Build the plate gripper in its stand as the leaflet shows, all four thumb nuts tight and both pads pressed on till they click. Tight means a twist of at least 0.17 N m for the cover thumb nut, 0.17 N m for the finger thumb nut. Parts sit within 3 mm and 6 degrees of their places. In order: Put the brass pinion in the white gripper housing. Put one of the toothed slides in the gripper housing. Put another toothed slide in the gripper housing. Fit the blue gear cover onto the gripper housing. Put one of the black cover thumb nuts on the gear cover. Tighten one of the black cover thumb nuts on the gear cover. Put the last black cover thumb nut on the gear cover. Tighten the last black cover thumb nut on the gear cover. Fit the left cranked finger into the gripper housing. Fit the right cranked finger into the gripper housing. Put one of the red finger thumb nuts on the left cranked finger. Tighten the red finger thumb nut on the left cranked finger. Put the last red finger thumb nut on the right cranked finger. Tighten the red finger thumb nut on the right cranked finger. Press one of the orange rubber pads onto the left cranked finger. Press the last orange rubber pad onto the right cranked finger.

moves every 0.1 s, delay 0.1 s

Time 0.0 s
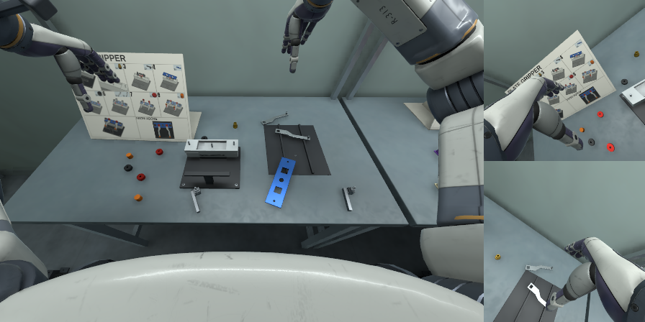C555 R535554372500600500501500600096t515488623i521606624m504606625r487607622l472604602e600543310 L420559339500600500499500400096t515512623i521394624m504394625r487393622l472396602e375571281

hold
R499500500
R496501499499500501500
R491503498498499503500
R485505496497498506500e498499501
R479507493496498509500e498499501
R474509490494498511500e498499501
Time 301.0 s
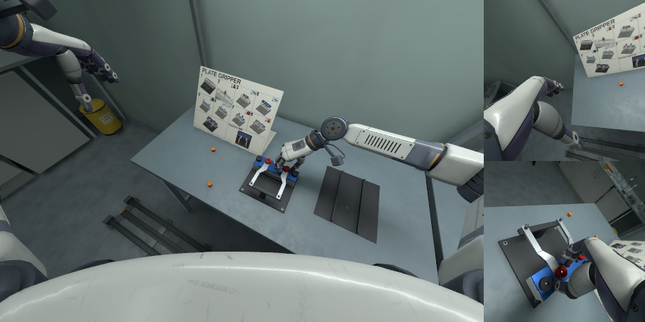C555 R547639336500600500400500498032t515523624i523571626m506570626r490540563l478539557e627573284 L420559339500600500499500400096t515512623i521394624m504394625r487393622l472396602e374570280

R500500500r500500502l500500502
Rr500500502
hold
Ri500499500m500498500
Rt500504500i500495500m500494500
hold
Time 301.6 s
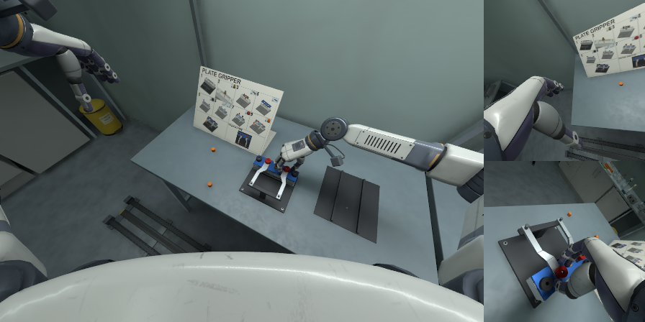C555 R547639336500600500400500498032t515523624i523570625m506570626r490541566l478539559e627573284 L420559339500600500499500400096t515512623i521394624m504394625r487393622l472396602e374570280

Rt500504500i500495500m500494500
Rt500504500i500495500m500494500
Ri500495500m500499499
Rt500501500i500495500m500500499
Ri500499500m500498499
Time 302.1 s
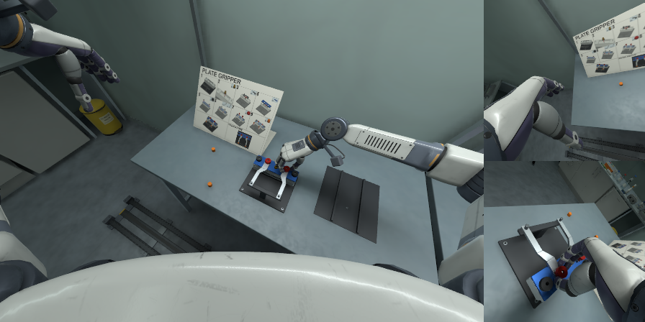C555 R547639336500600500400500498020t515528624i523562626m507564626r490541566l478539559e627573284 L420559339500600500499500400096t515512623i521394624m504394625r487393622l472396602e374570280

Rt501512497i499494498m499491498r500500499l501500499
Rt502521493i499490496m499487495r500500497l501500497
Rt502522493i499489496
R500500500500504500500m500488495r500500497l501500497
R500500500500510500500r500500497l501500497
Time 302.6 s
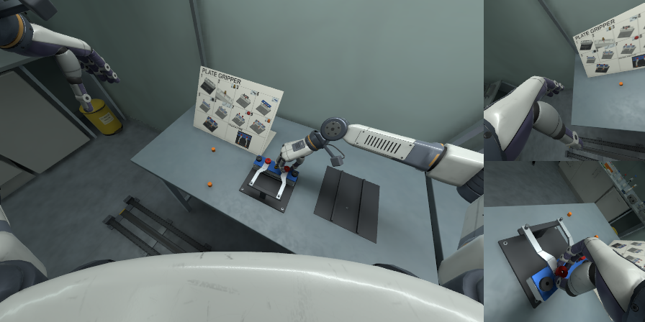C555 R547639336500600500400500498016t515530624i524560625m506561625r490540563l479539557e627573284 L420559339500600500499500400096t515512623i521394624m504394625r487393622l472396602e374570280

R500500500500515500500
R500500500500517500500r500500497l500500498
R500500500500517500500
R500500501500517500500t505525491i497490496m499486494r499500497l500501498
R500500501500517500500t507527490i497488496m499484493e504495495
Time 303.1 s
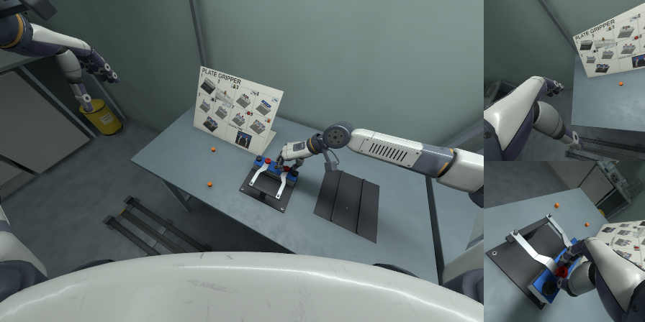C555 R547639336500600500403500524016t512530624i524559625m507562626r491540559l479539553e630572281 L420559339500600500499500400096t515512623i521394624m504394625r487393622l472396602e374570280

R501500501500517500500t509530488i497487495m498483492r500501498
R501500501500512500500l500501499
Rt510530488r500501499
Rr499501499
hold
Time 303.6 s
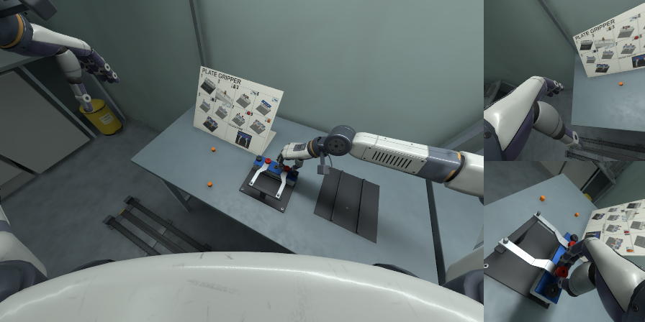C555 R547639336500600500409500542015t511530624i524559625m505562626r490541557l479541551e631570279 L420559339500600500499500400096t515512623i521394624m504394625r487393622l472396602e374570280

Rt511530488r500501499l500501499
R500501501500502500500
R500501501500507500500
R501500501500510500500
R501500501500508500500
hold
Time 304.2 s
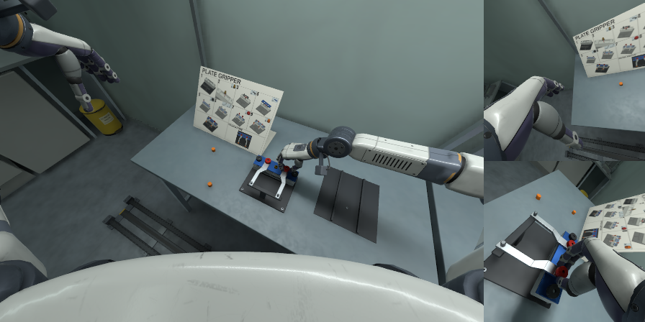C555 R547639336500600500413500549015t512530624i524559625m505562626r490542556l478542551e632571278 L420559339500600500499500400096t515512623i521394624m504394625r487393622l472396602e374570281

Rt512530488i497486495r499501500
hold
hold
hold
R500500501500506499500
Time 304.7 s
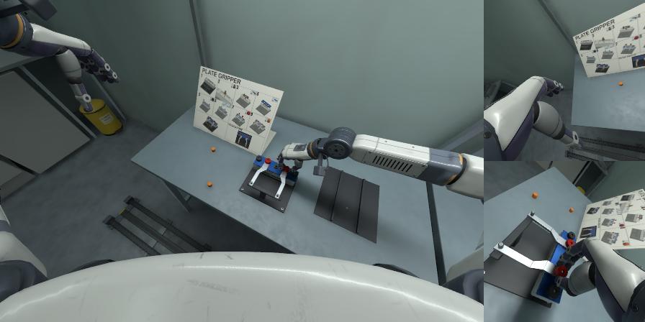C555 R547639336500600500414500551014t518531624i525558625m505562626r490543556l478542551e632571278 L420559339500600500499500400096t515512623i521394624m504394625r487393622l472396602e374570280

R500500501500511499500t502529488i496486494
R500500500500509500500
hold
R503500502t496524489i498490495m500482491
Rt493517492i498489496m500482492
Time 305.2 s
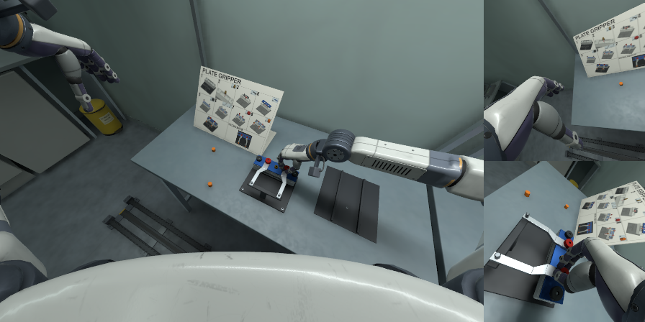C555 R546639336500600500420500560000t526543620i523554624m505561625r489543556l478542551e632571277 L420559339500600500499500400096t515512623i521394624m504394625r487393622l472396602e375570281

Rt493510496
Rt495507498i499492497m501486494l500500501
R506499501t492494502i501501499m502495496r500499504
R506498501t490479506i501511501m502507500r501498508l501498505
R505496500t489474506i501513501m501511500r500498505l501497507
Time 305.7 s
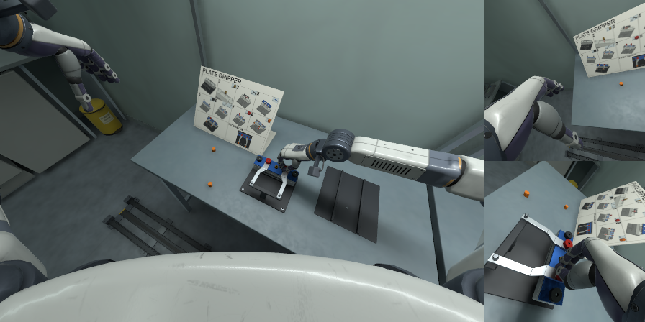C555 R546639336500600500420500560000t527550618i523556624m504559625r489543557l478542551e632571277 L420559339500600500499500400096t515512623i521394624m504394625r487393622l472396602e375570280

R505492500t487470507i501511501m501511500l501498506
R506492501t485471504r500500502
R502493501500500500500t491486501i500502500m501502500l500500502
Rt499500500
R498498499t502506500r500500502
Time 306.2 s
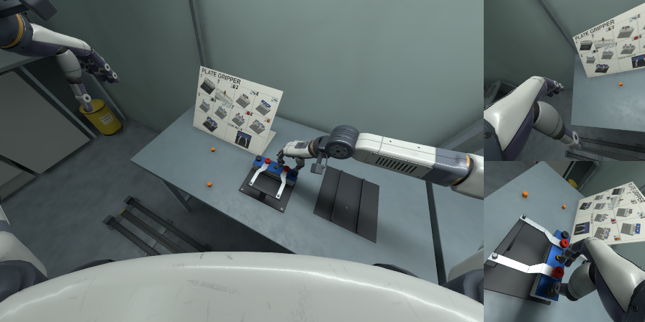C555 R547635336500600500420500560038t512517624i524570625m506571625r490541564l479539558e632570276 L419559339500600500499500400096t515512623i521394624m504394625r487393622l472396602e374570280

R499499499t503506500m500499500
hold
R501501500500497500500
R501502500500485500500
R500502501500472500500t500501500
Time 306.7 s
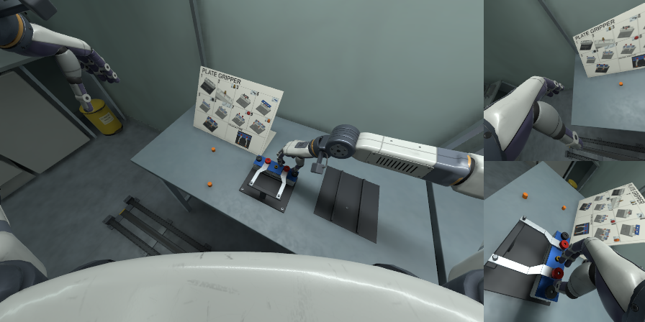C555 R547635336500600500419500559032t515523624i524570625m507570625r490541566l478539559e633570277 L420559339500600500499500400096t515512623i521394624m504394625r487393622l472396602e374570280

R499502501500462500500
R499503501500457500500
R499505501500462501500e486505520
R500508500500478501500
R500509500
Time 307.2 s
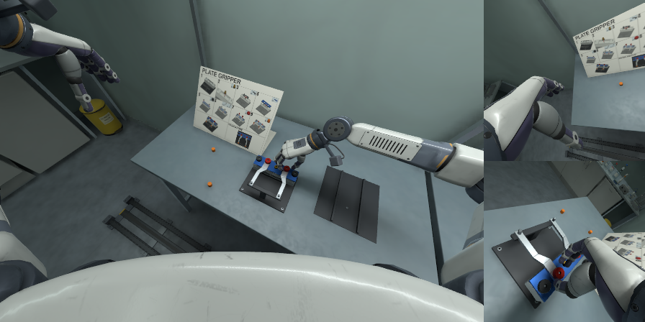C555 R547636336500600500400500504031t515524624i524570625m507570625r490541566l478539559e628571283 L420559339500600500499500400096t515512623i521394624m504394625r487393622l472396602e374570280

hold
hold
hold
R500500500
Rt500505500i500495500m500496500
Rm500495500
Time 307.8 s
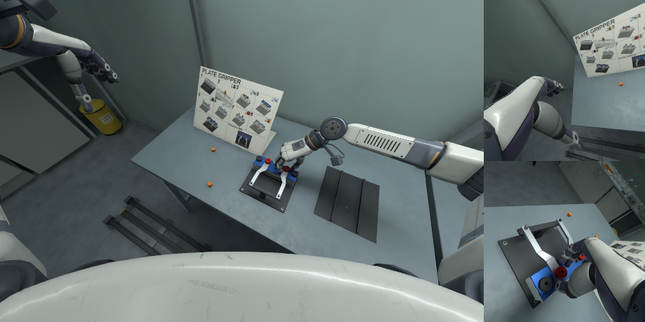C555 R547639336500600500400500497031t515524624i524570625m507570625r490541566l478539559e627572285 L420559339500600500499500400096t515512623i521394624m504394625r487393622l472396602e374571280

Rt500505500i500495500m500495500
Rt500499500i500495500m500495500
Rt500499500i500495500m500495500
Ri500495500m499500500
Rt501507499i500498499m500498499
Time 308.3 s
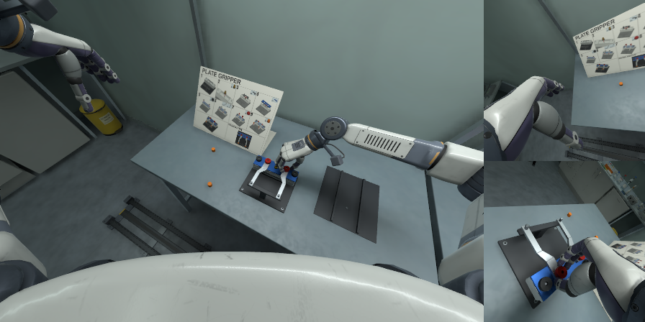C555 R547639336500600500400500497021t515526625i524562626m507563626r490541566l478539559e627572285 L420559339500600500499500400096t515512623i521394624m504394625r487393622l472396602e374571280

Rt502519495i499494497m500493497r500500498l501500498
Rt503528490i498489495m500488495r500500497
Rt502524492i498489496m499489495l501501497
Rt502521493r500500497
R500500500500506500500r500500497l501500498
R500501500500513499500i498490497l500500498
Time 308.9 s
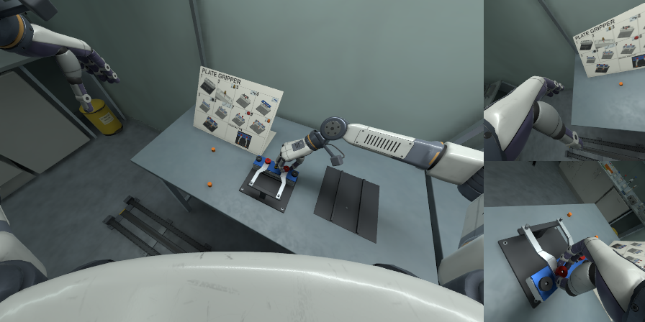C555 R547639336500600500400500497017t515530624i524561625m506562625r490541563l479540556e627572285 L420559339500600500499500400096t515512623i521394624m504394625r487393622l472396602e374571280

R500501499500517499500r500500497l500500498
R500500499500517500500
R500500500500517501500t504522493i498489497r500501497l500501498
R501501501500518500500t505521493i498490497l500501498
R501501501500517500500t506523492i498489496m500488495r500501498l500501498
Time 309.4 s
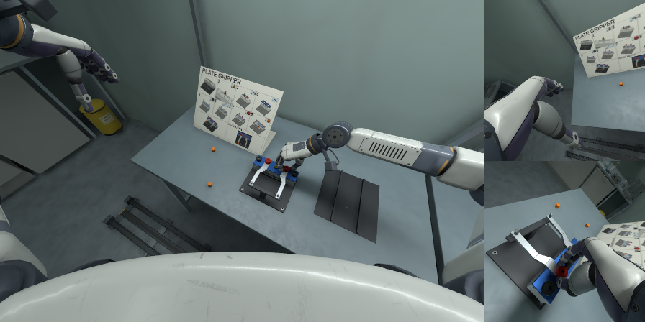C555 R547639336500600500403500523016t512530624i524560625m506562625r490541559l479540553e630571281 L420559339500600500499500400096t515512623i521394624m504394625r487393622l472396602e374571280

R501500501500515500500t508526490i497488495m500486494
R501500501500510500500t509529488i497487494m499485493r499501499l500501499
Rt511529488i497488495
Rm499484493r499501499
Rr500501499
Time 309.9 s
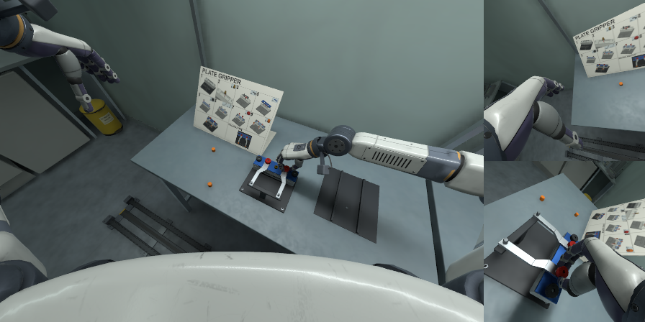C555 R547639336500600500410500543015t509531623i524559624m506563625r490542557l478542551e631570279 L420559339500600500499500400096t515512623i521394624m504394625r487393622l472396602e374571280

hold
Rt513528488i498487495
Rt507516495i499493497m499491496
R500499501t500502500i500499500m500499500
R500498500t499498500i499502500m500502500
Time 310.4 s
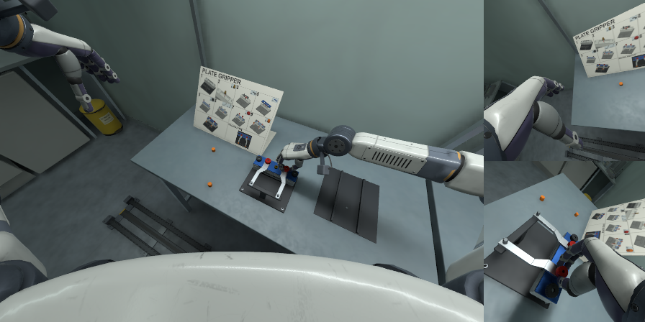C555 R547639336500600500410500543015t510531623i525560624m507563625r490543556l478542551e631570279 L420559339500600500499500400096t515512623i521394624m504394625r487393622l472396602e374571280

R500496500t500496500i499504500m500504500
R500493500t502494500i500508500m500507500r500499502l500499501
R500490500t504494500i499508500r500498504l500498504
R500490500t504497501m500503500r500499503l500499503
R500494500t503499501r500499506l501499505
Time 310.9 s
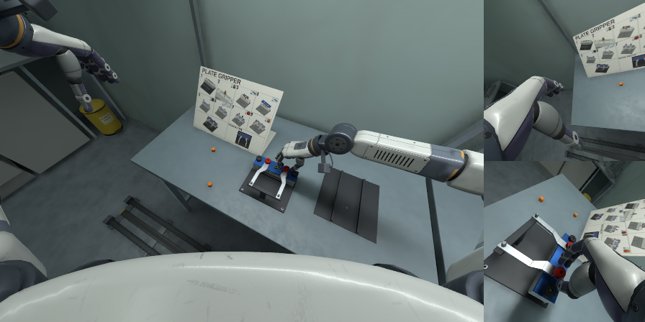C555 R547636336500600500410500543029t511524624i524568625m507570625r490542558l478541552e632569278 L420559339500600500499500400096t515512623i521394624m504394625r487393622l472396602e374571280

Ri500500501l501499504
Rt501500500r500500504l501499504
Rr500500502
R500500500500499500500t501500500r500500502l500500502
R500501500500488500500
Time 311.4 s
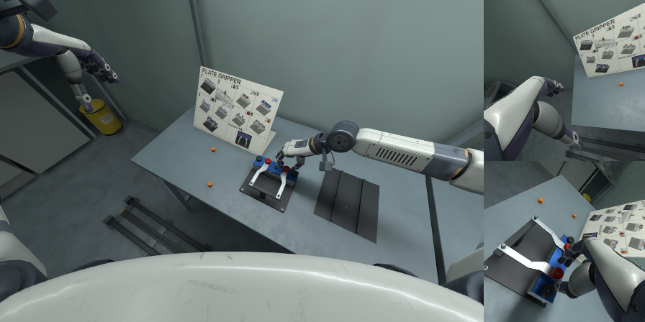C555 R547635336500600500410500543032t514523624i523570626m507570625r490541564l479539558e632569278 L420559339500600500499500400096t515512623i521394624m504394625r487393622l472396602e374571280

R500502501500476500500r500499501e494499511
R500503501500468500500
R500504501500468500500
R499508500500478500500
R500510500
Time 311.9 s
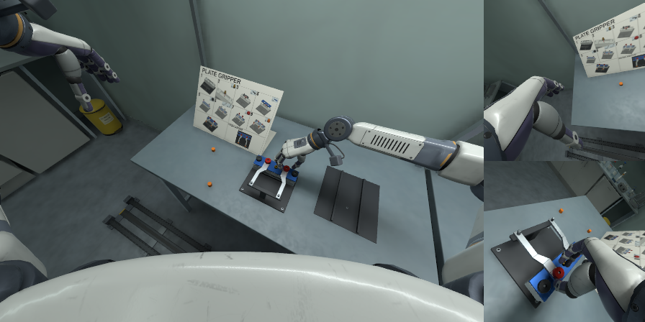C555 R547636336500600500400500501032t515523625i523570626m507570625r490540566l478539560e628570284 L420559339500600500499500400096t515512623i521394624m504394625r487393622l472396602e374570280

R501508500
hold
hold
hold
Rt500506500i500494500m500495500
hold
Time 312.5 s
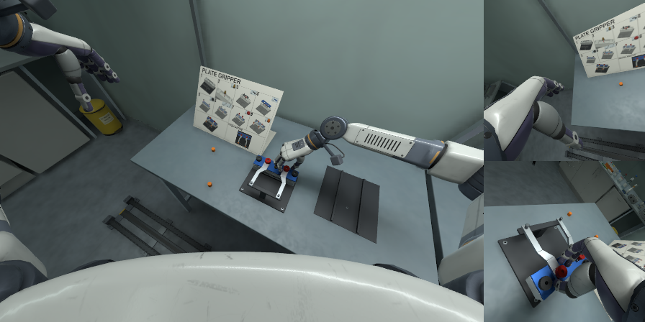C555 R547639337500600500400500498032t515523625i523570626m507570625r490540566l478539560e627571285 L420558339500600500499500400096t515512623i521394624m504394625r487393622l472396602e374570280

Rt500506500i500493500m500495500
Rt500505500i500493500m500495500
Rt500500499i500498500m500495500
Ri500499499m500498500
Rt501513497i499492498m499496498r500500499l501500499
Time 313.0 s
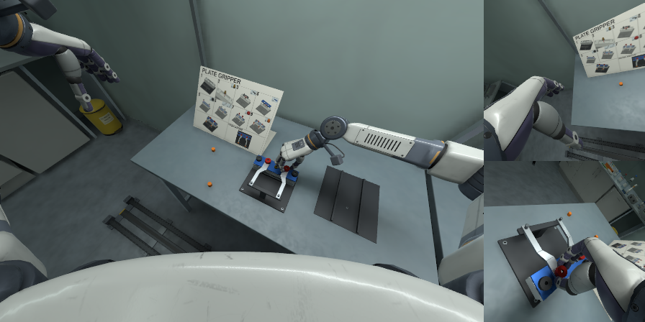C555 R547638337500600500400500498021t515528625i524563626m507563626r490540566l478539560e627571285 L420559339500600500499500400096t515512623i521394624m504394625r487393622l472396602e374570280

Rt503525493i498487496m499492496r500500497l501500497
R500500500t503525492i498487496m499491496
R499500499500506501500i498486495m500491496r500500497l501500497
R497500499500512501500r500500497l501500497
R498500499500516500500i497486495m500490496
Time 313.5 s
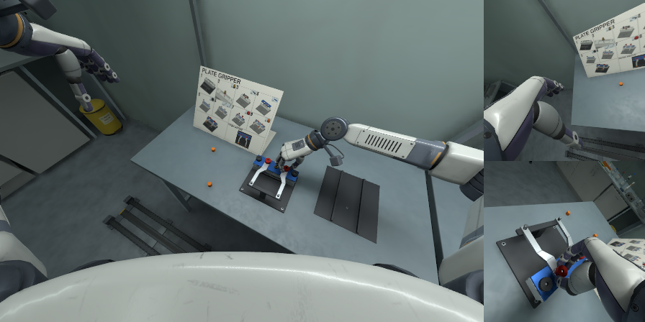C555 R546639336500600500400500506016t515531624i525561626m506563625r490540562l479539556e628571283 L420559339500600500499500400096t515512623i521394624m504394625r487393622l472396602e374570280

R499500499500517500500t503523492r500500497l500500498
R500500500500518500500m500489495r500501497l500500498
R501500501500518500500t505524491i497486495l500500498
R501500501500517500500r500501498l500501498
R501500500500515500500t508523492
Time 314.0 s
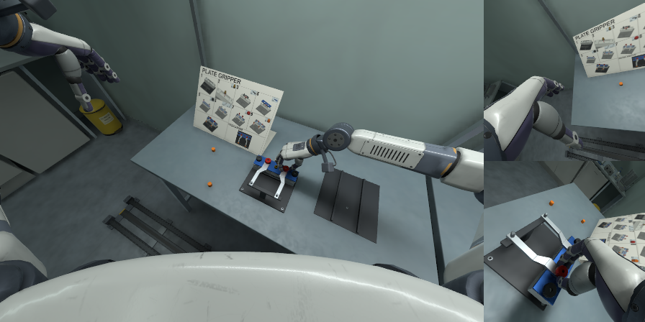C555 R546639336500600500405500532016t511531624i524560626m507563625r490540558l479539553e630570281 L420558339500600500499500400096t515512623i521394624m504394625r487393622l472396602e374570280

R500500500500510500500t509526490i497486494m499487494r500501499e502495498
Rt511529489i496485494m498485493l500501499
R500500501t511530488i496484494m498484493r499501499
Rt512531487r499501499l500501499
Rt513531487r499501499
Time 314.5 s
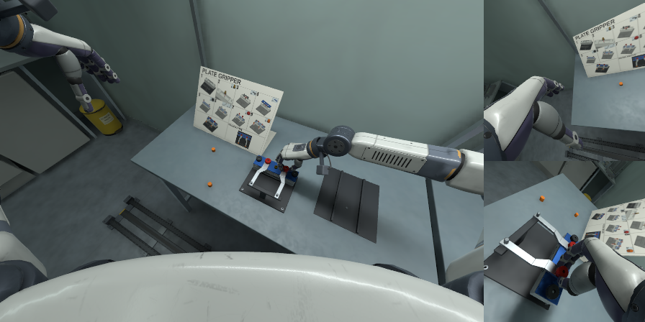C555 R546639336500600500410500543015t510531624i524560625m505563625r490542557l478541551e631569280 L420559339500600500499500400096t515512623i521394624m504394625r487393622l472396602e374571280

hold
R501500502500502500500
R501500502500507500500
R501500501500509500500
Rt514531487r500501500
hold
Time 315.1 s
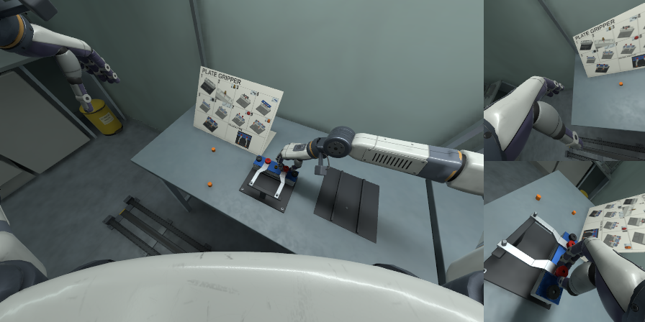C555 R546639336499600500413500549015t510532624i524560626m505563625r490542556l478541551e632569279 L420559339500600500499500400096t515512623i521394624m504394625r487393622l472396602e374571280

hold
R501500502t509518495i498491497m500491497
R501498502t501502500i500499500m500499500
R501496502t500498500i500502500m500502500r500499500
R501494501t500497500i500504500m500504500
R500491500t502493499i500510499m500508499r500499502l500499501
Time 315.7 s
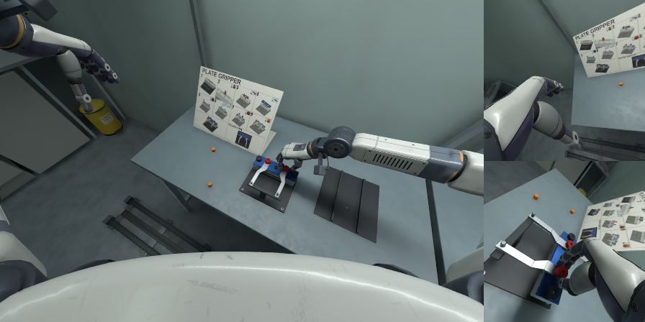C555 R546638336499600500413500550018t509530624i524561626m505565626r490543556l478541551e632569279 L420559339500600500499500400096t515512623i521394624m504394625r487393622l472396602e374571280

R500490499t504493500i500510499m500506500l500499503
R500493499t504496500i499507500m501502500r500499506
Ri499501500r500499504l501499505
Rt502501500
Rr500500502l500500503
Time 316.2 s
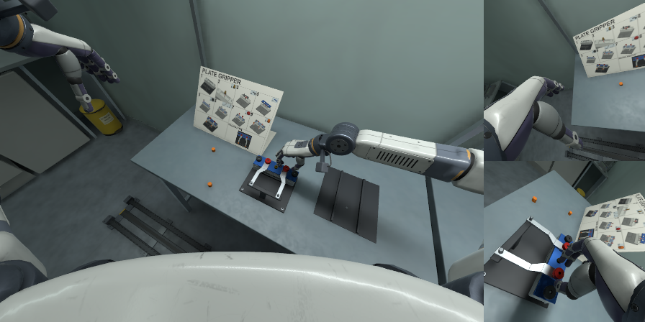C555 R546635336499600500414500550033t514523624i524571625m506571625r490541561l478540554e632568278 L420559339500600500499500400096t515512623i521394624m504394625r487393622l472396602e374571280

R500500500r500500502l500500502
R495495500t501503500i500499500m500498500r500500504l501499503
R486486499t501512498i500494499m500494498r500500501l501500501
R472485498t500504499i500498499m500497499r500500502l501500501
R457495496t501514497i499493499m500493498r500500499l500500498
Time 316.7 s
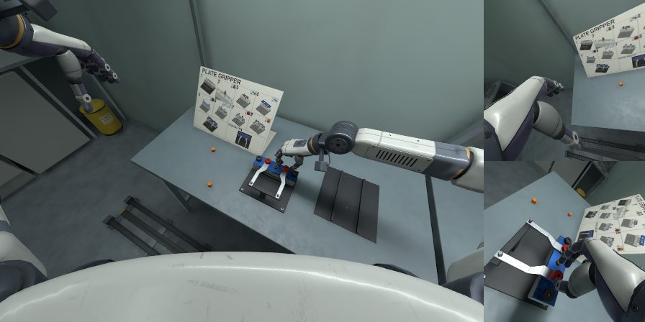C555 R543631336499600500414500550022t516530623i523567625m506566624r490541565l479539559e630567281 L420559339500600500499500400096t515512623i521394624m504394625r487393622l472396602e374571280

R447505495t499495501i500502501m500502501r500500501l500500501
R442509495e465514539
R442508496501499500500t499491502i501503501e462513538
R444508495
R444508495
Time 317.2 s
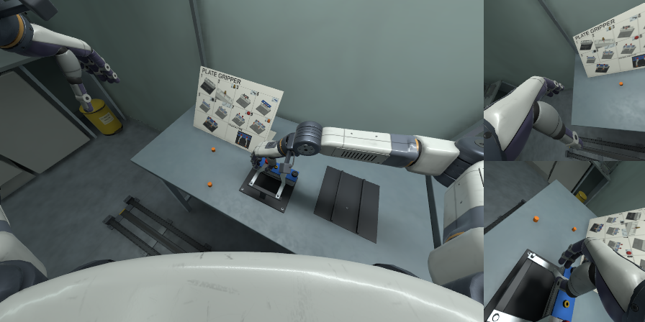C555 R519633334500600500413500550025t515527624i523568625m506567625r490541566l479539560e617572296 L420559339500600500499500400096t515512623i521394624m504394625r487393622l472396602e374570280

R443508494
R444508495500499500500
R444508495e449514523
R443508495e448512520
R443508495e447511516
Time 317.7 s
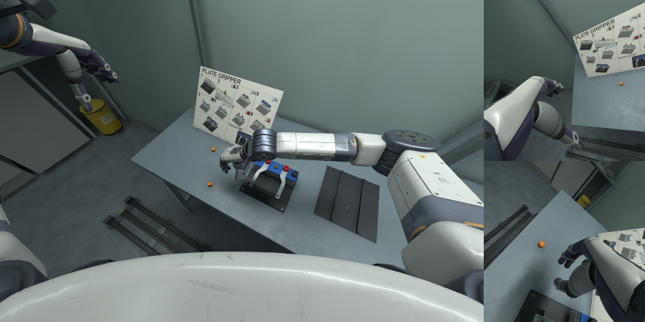C555 R490637331500600500413500549027t515526624i524568625m506568625r490541566l479539560e594581310 L420559339500600500499500400096t515512623i521394624m504394625r487393622l472396602e374570280

R450511495501500500500
R463515497
R479515498
R492508499
R499502499
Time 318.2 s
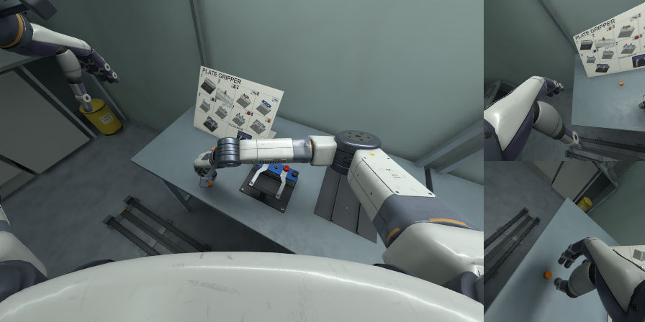C555 R469643330501600500413500549027t515526624i524568625m506568625r490541566l479539560e573587314 L420559339500600500499500400096t515512623i521394624m504394625r487393622l472396602e374570280

hold
hold
R500512500500499500500
R501523500
R501527499
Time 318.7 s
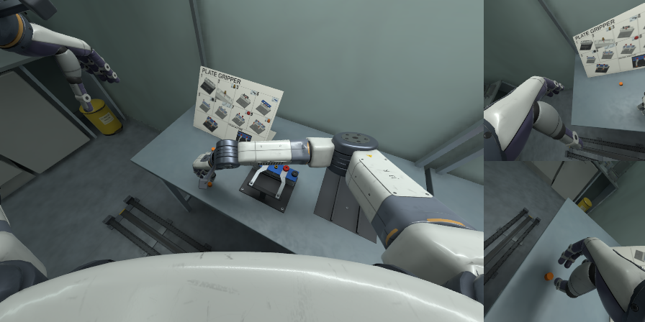C555 R468645329500600501412500548027t515526624i524568625m506568625r490541566l479539560e572588314 L420559339500600500499500400096t515512623i521394624m504394625r487393622l472396602e374570280

R501523499500499501500
R500519499
R500517500
R500511500
hold
